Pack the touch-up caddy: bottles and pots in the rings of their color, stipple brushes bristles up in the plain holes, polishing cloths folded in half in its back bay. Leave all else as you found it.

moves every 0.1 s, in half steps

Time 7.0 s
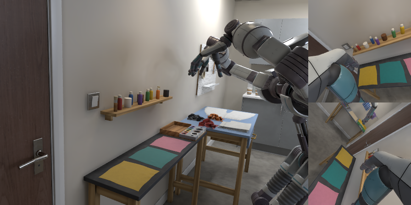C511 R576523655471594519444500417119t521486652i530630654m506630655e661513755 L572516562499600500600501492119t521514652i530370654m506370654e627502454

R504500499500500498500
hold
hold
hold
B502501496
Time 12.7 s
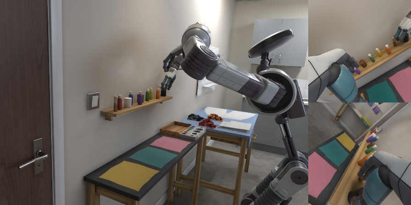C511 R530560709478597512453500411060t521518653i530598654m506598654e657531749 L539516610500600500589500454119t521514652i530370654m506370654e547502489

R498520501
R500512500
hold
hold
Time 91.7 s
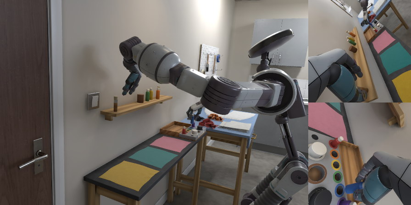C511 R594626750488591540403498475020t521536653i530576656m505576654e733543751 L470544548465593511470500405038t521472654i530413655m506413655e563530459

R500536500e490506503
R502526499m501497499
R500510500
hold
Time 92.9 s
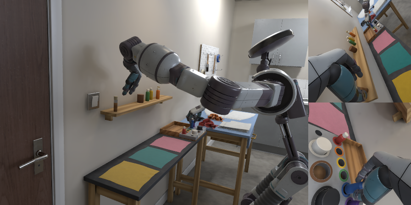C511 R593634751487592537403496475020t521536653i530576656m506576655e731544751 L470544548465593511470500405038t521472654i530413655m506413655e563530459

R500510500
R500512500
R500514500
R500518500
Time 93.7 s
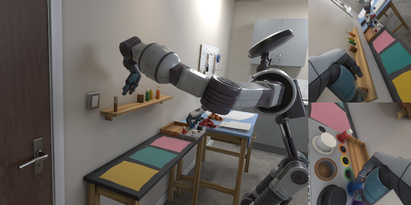C511 R593640750486592537403496475020t521536653i530576656m506576655e730546752 L470544548465593511470500405038t521472654i530413655m506413655e563530459

hold
hold
R500500500
Rt502511498i500491497m500498499
Rt501504499i500497499m500499500
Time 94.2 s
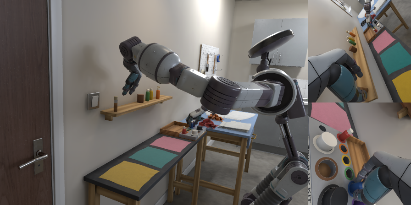C511 R593641751486592537403496475020t521536654i530576656m506576655e729546752 L470544548465593511470500405038t521472654i530413655m506413655e563530459

Rt500499500i500501500m500501500
hold
Rt500499500i500501500m500501500
Ri500501500m500501500
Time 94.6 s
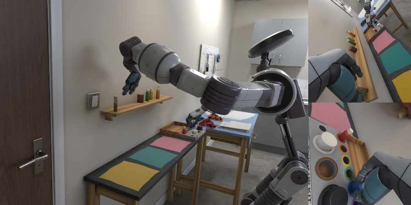C511 R593641751486592537403496475024t521534654i530578656m506578655e729546752 L470544548465593511470500405038t521472654i530413655m506413655e563530459

Rt500497500i500503500m500503500
Rt500494499i500507499m500507499
Rt500493500i500510499m500509500
Rt501496500i500507499
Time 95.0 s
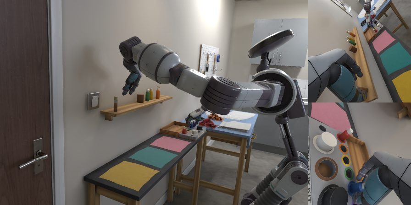C511 R593641751486592537403496475038t521528653i530586655m506585654e729546752 L470544548465593511470500405038t521472654i530413655m506413655e563530459

Rt501500500
Rm500501500
hold
Ri500499500
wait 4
R500498500
R500492500
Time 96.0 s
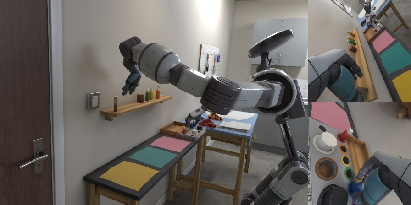C511 R593641751486592537403496475038t521529653i530587655m506587655e729546752 L470544548465593511470500405038t521472654i530413655m506413655e563530459

R500482500
R500466500
R500452500
R498442497
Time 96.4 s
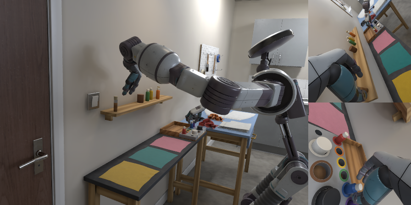C511 R593633751486592537403496475038t521529653i530587655m506587655e731544751 L470544548465593511470500405038t521472654i530413655m506413655e563530459

R496438491499498498500
R489438481499496498500
R481440467500492500500
R474446453500490500500
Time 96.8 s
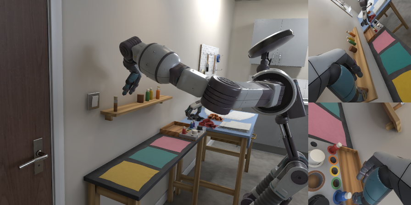C511 R591620745485592536404496471038t521529653i530587655m506587655e732542751 L470544548465593511470500405038t521472654i530413655m506413655e563530459

R468452442500488500500
R461452432500486497500
R457450425499484498500e452498512
R455446424500484500500e447496511
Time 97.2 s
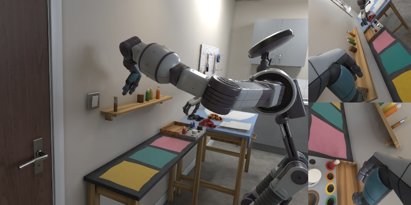C511 R582610731482592535408497462038t521529653i530587655m506587655e725542753 L470544548465593511470500405038t521472654i530413655m506413655e563530459

R457446423500484500500e444494511
R458446420499484498500
R456446421500484500500
R456446421500484500500
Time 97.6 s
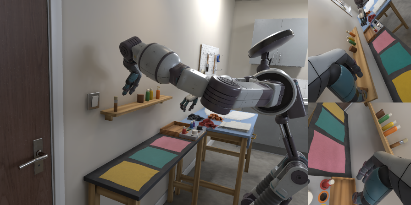C511 R573599715478592533413497451038t521529653i530587655m506587655e713542755 L470544548465593511470500405038t521472654i530413655m506413655e563530459

R457446423500484500500
R455446424499484498500e422486504
R457446423500484497500e418482502
R456446421502482499500e416482499
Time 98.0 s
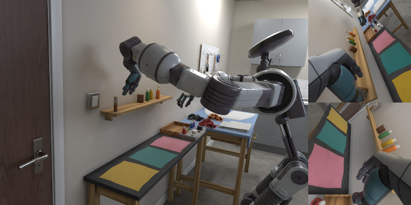C511 R564587699476592531419498442038t521529653i530587655m506587655e697539756 L470544548465593511470500405038t521472654i530413655m506413655e563530459

R456446421500482500500e418482495
R457448423500484500500e415480492
R455444424500484500500e416478489
R457446423499484498500e412478484
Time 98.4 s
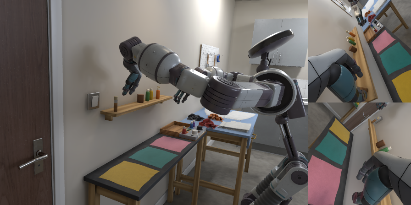C511 R554576682473592528426499432038t521529653i530587655m506587655e679535755 L470544548465593511470500405038t521472654i530413655m506413655e563530459

R454444422500484500500e412476479
R456448421500484500500e416476479
R456446421500484500500e415474474
R457446423500484500500e417472470
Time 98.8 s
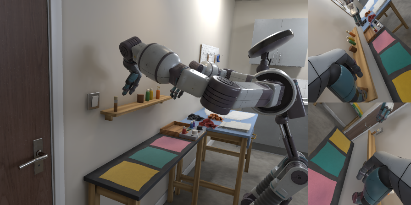C511 R545565666470592525435499424038t521529653i530587655m506587655e661530750 L470544548465593511470500405038t521472654i530413655m506413655e563530459

R455446424500484500500e421470468
R455446424500484500500
R454448422499482498500
R449452428500484500500
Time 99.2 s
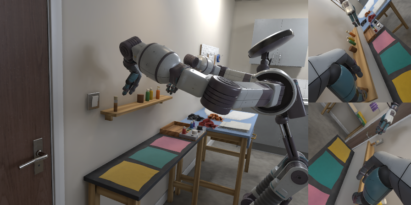C511 R535554650469593521445500417038t521529653i530587655m506587655e643524743 L470544548465593511470500405038t521472654i530413655m506413655e563530459

R442458436500484500500e426476455
R436468448500486500500
R431476456500488500500
R428486468498490501500
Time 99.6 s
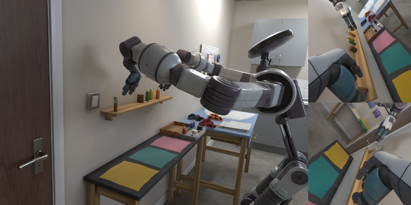C511 R521547639467593518453500412038t521529653i530587655m506587655e628520733 L470544548465593511470500405038t521472654i530413655m506413655e563530459

R428492475498490501500
R430500484501490502500e451502459
R430502488501492502500e459502463
R433504492501494502500e462504463
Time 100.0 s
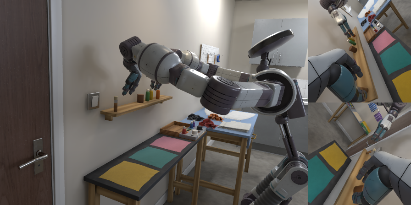C511 R507547636466593516458500409038t521529653i530587655m506587655e617521724 L470544548465593511470500405038t521472654i530413655m506413655e563530459

R434506493498494501500e462508463
R433506496498494501500e461510462
R433508496501494502500
R439506494501494502500
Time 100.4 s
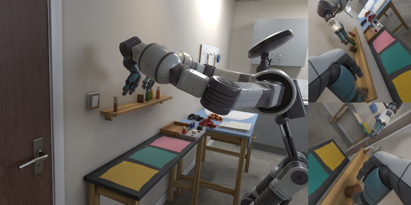C511 R493549635466593514463500407038t521529653i530587655m506587655e609523716 L470544548465593511470500405038t521472654i530413655m506413655e563530459

R448502493501496502500
R463504497501498502500
R476502497501498502500
R488502501
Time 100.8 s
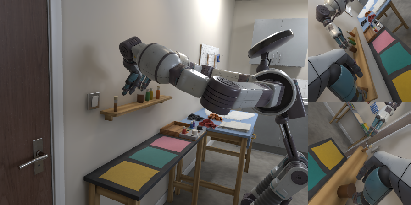C511 R486549634465593513465500406038t521529653i530587655m506587655e603524710 L470544548465593511470500405038t521472654i530413655m506413655e563530459

hold
hold
hold
R497506500t500498500i500502500m500502500
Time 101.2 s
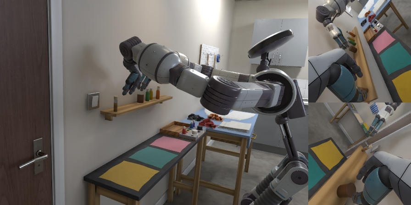C511 R486550634465593513465500406038t521529653i530587655m506587655e603524710 L470544548465593511470500405038t521472654i530413655m506413655e563530459

R496516501t500495500i500506500m500505500
R496526501t500492500i500508500m500508500
R495530503m500506500e501510502
R495530503
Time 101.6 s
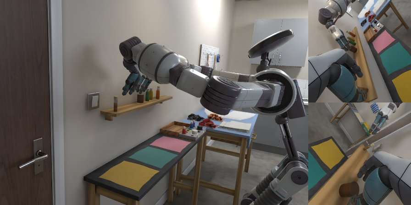C511 R484555635465593514465500406053t521522653i530595655m506595655e603527710 L470544548465593511470500405038t521472654i530413655m506413655e563530459

R495530503
R497532502
R497526502
R497520502
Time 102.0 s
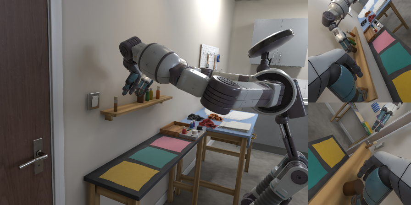C511 R484560635465593514465500406054t521521653i530595655m506595655e603530710 L470544548465593511470500405038t521472654i530413655m506413655e563530459

R498518501
R500510500
hold
hold
Rt500503500i500498500m500498500
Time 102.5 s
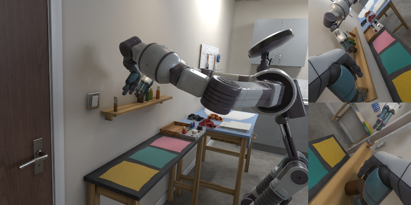C511 R484562635465593514465500406054t521521653i530595655m506595655e603531710 L470544548465593511470500405038t521472654i530413655m506413655e563530459

Rt500506500i500495500m500495500
Rm500495500
Rt500504500i500495500m500495500
Rt500504500i500495500m500495500
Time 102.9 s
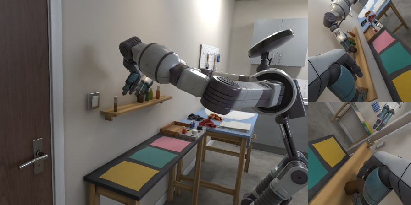C511 R484562635465593514465500406043t521527653i530589655m506589655e603531710 L470544548465593511470500405038t521472654i530413655m506413655e563530459

Ri500495500m500495500
Rt500499500i499500500m500495500
Rt500503499i500498499m500499499
Rt501508499i500496499m500499499
Rt501512498i500494499m500499499
Ri500494499m500497499
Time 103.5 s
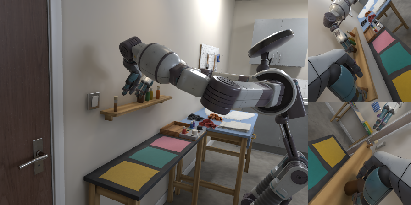C511 R484562635465593514465500406039t522528653i530587654m506587655e603531710 L470544548465593511470500405038t521472654i530413655m506413655e563530459

Rt500511498i500493499m500496499
Ri500492499m500495499
hold
Rt501511498
hold
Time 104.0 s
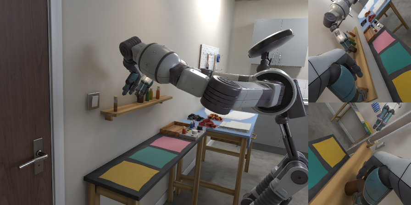C511 R484562635465593513465500406038t521528653i530587655m505587655e603531710 L470544548465593511470500405038t521472654i530413655m506413655e563530459

R502492499
R503484498
R509470496
R517464496e503476505
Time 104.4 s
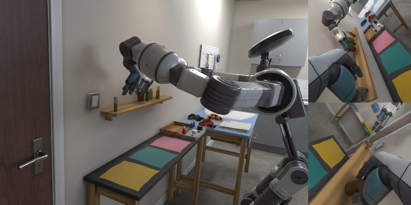C511 R485558635465593513465500406038t521528653i530587655m505587655e603530710 L470544548465593511470500405038t521472654i530413655m506413655e563530459

R528470495500502500500e514476517
R541482495500504500500e520482525
R555492495500506500500e530488535
R568496496499508498500e536490540
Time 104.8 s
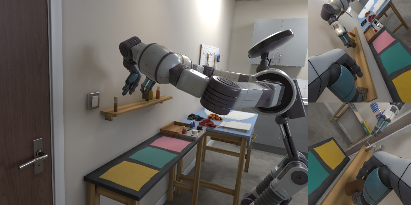C511 R494555634465593515461500408038t521528653i530587655m505587655e607526715 L470544548465593511470500405038t521472654i530413655m506413655e563530459

R581500494499510498500e546490548
R593500495500512500500e550488550
R599508501500514500500e558488554
R600514512499516498500
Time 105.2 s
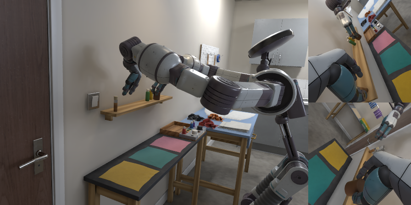C511 R513556633466592518453500412038t521528653i530587655m505587655e618523725 L470544548465593511470500405038t521472654i530413655m506413655e563530459

R594520529499518498500
R585530543499522498500
R574536555500522497500
R565538564500522497500e572508549
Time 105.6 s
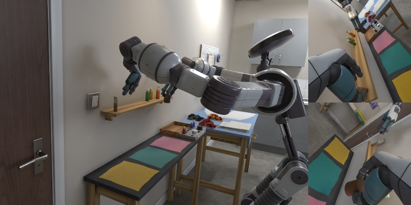C511 R530562643469592523440500420038t521528653i530587655m505587655e632525736 L470544548465593511470500405038t521472654i530413655m506413655e563530459

R560542567499524498500e575510547
R559542569499524498500
R559542569502524499500
R559542569502524499500
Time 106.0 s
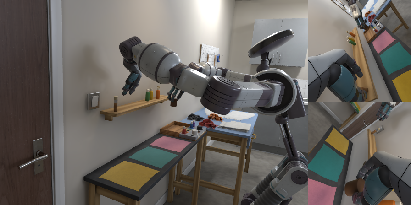C511 R543571657474592528427500432038t521528653i530587655m505587655e648528745 L470544548465593511470500405038t521472654i530413655m506413655e563530459

R559542569500524500500
R557544570500522500500e581518531
R557542570502524499500
R557542570502524499500
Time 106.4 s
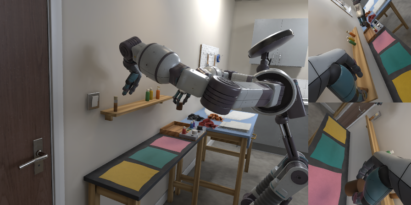C511 R555579672479592532416499445038t521528653i530587655m505587655e665533752 L470544548465593511470500405038t521472654i530413655m506413655e563530459

R559542569499524498500
R557542570500524500500
R557542570502524499500e581514514
R559542569502522499500e584510511
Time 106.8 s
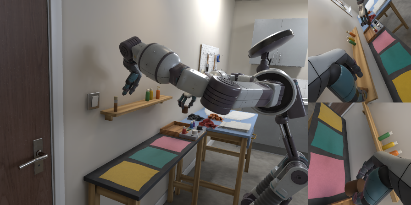C511 R568588686484593535408499460038t521528653i530587655m505587655e682537755 L470544548465593511470500405038t521472654i530413655m506413655e563530459

R557542570500524500500e587512509
R557542570500524500500e587514505
R557542570502524499500e586512503
R558542571502524499500e585510498
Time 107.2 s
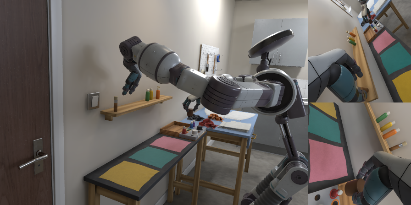C511 R580597701490593537403499476038t521528653i530587655m505587655e701540756 L470544548465593511470500405038t521472654i530413655m506413655e563530459

R558544571500524500500e581506494
R557542570500524500500
R554540565500522500500
R551540562502520499500
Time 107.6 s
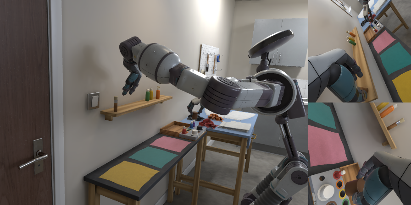C511 R592606715496593537400499492038t521528653i530587655m505587655e718541755 L470544548465593511470500405038t521472654i530413655m506413655e563530459

R546546558502520499500
R540554550500518500500
R531560537500512500500
R520562525500508500500
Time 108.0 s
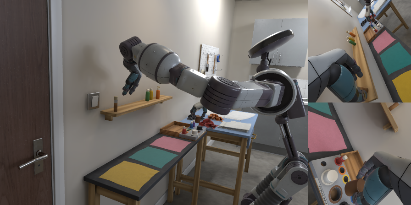C511 R600618724500593538400499503038t521528653i530587655m505587655e728542752 L470544548465593511470500405038t521472654i530413655m506413655e563530459

R511560512
R503558505
R501554502
R500548500
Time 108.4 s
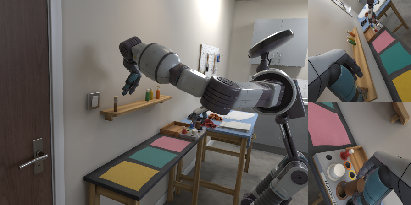C511 R601629726501593538400499504038t521528653i530587655m505587655e727545752 L470544548465593511470500405038t521472654i530413655m506413655e563530459

R500536500
R500522500
R502510499
hold
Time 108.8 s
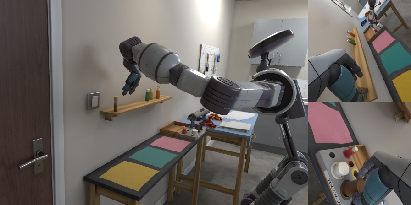C511 R601634726501593538400499504038t521528653i530587655m505587655e726547752 L470544548465593511470500405038t521472654i530413655m506413655e563530459

hold
hold
R501506502
R501512502501500502500t502511498i499492498m501496499e498496501
R501514502
